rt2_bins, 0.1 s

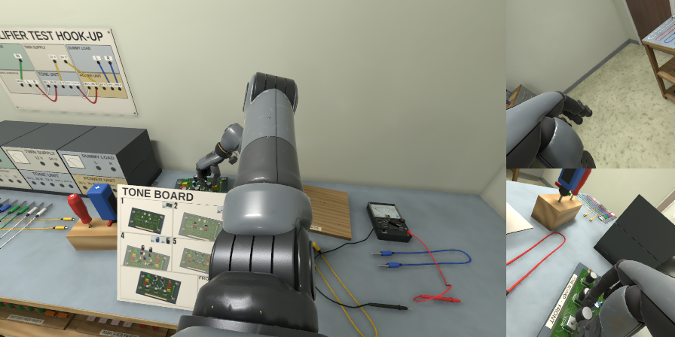R 310 -721 70, 4 1 -100, 99 13 4, 5, tips 17 30 123, 25 60 125, 6 45 63, -14 43 56. L 556 242 384, 0 0 -100, -100 0 0, 96, tips 17 13 122, 29 -106 123, 6 -107 125, -18 -107 121. Base. Head -83 35. Camera 61 -87 607, 10 -81 -58, -99 -12 0

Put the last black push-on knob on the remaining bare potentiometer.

0 128 128 126 128 128 128 255 128 128 128 128 128 128 128 128 128 128 128 128 128 128 128 128 128 128 0 128 128 128 128 128 128 128 128 128 128 128 128 128 128 128 128 128
